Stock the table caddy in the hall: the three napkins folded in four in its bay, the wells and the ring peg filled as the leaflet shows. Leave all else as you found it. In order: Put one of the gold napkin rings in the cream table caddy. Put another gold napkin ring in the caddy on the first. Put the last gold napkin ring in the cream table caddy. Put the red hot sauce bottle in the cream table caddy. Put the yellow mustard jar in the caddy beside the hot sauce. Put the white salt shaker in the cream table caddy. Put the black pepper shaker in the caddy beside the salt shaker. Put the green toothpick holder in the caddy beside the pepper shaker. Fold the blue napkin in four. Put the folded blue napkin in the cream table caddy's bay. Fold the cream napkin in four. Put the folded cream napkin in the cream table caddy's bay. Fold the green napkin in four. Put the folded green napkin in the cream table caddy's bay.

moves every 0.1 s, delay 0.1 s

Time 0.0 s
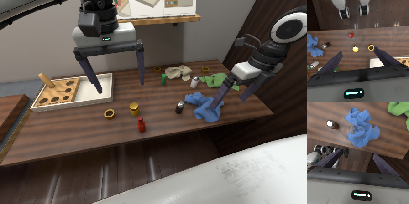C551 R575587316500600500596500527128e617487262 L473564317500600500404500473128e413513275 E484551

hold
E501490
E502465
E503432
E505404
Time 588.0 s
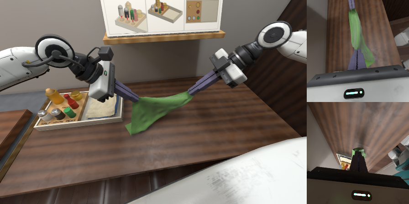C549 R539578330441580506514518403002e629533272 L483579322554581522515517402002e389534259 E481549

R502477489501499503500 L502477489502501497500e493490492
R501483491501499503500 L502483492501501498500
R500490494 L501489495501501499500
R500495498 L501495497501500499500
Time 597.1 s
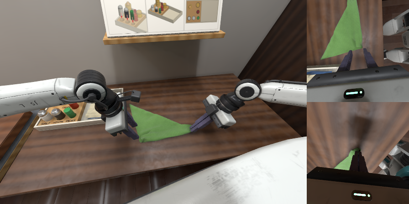C549 R546620308457590494514500401002e631535268 L482606300526596506522501403044e396535265 E481549

L506500504501484499500
L505500505502484499500
L505500505502484499497e503495503
L505500504501484499497
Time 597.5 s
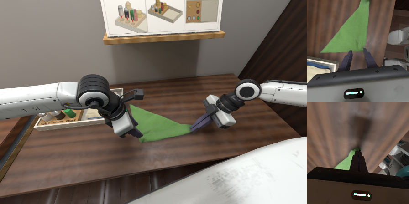C549 R546620308457590494514500401002e631535268 L484606302524596515545502411044e397535266 E481549

L505500504501484499500
L505501504502483499497
L505501504502483499500
L505500504501484499500
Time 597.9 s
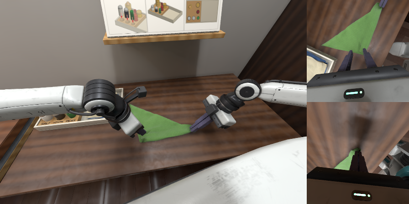C549 R546620308457590494514500401002e631535268 L486606304521595523566503425041e400534268 E481549

L505501504501484499500
L507502504502484499500
L508503504502484499500
L510504504502484499500
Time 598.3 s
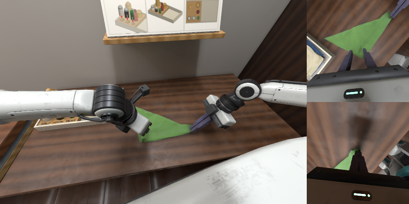C549 R546620308457590494514500401002e631535268 L489607306516594530583503444041e405535271 E481549

L511505505502484499500
L512505505501484499500
L512506505501483499500
L513506505502483499500
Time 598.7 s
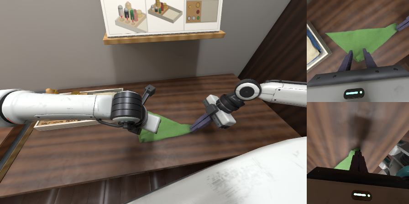C549 R546620308457590494514500401002e631535268 L493609308510593535594503466041e413538275 E481549

L513506504502484499500
L512506504502484499500
L512506504502484499500
L512505504502485499500
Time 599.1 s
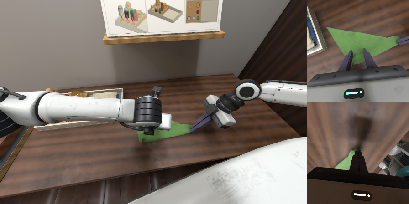C549 R546620308457590494514500401002e631535268 L499612310501592539600502492041e424541278 E481549

L511505503501487499500
L508504503501490499500
L505502502501494499500
hold
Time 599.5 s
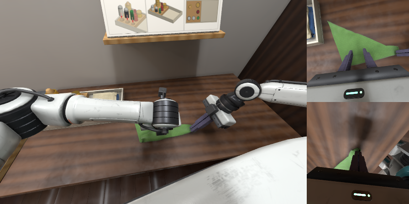C549 R546620308457590494514500401002e631535268 L504614311495592540599501512041e433544280 E481549

L500500500500499500500
L500500500
hold
hold
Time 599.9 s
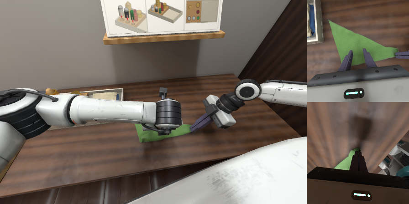C549 R546620308457590494514500401002e631535268 L504614311494591540599500515041e434544280 E481549

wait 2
L500502500
L501504500
L502506500
L502508501
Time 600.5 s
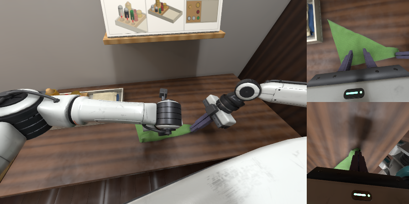C549 R546620308457590494514500401002e631535268 L504615311494591540599500515041e434545280 E481549

L502509501e502501500
L502509500
L502506500
L501504500
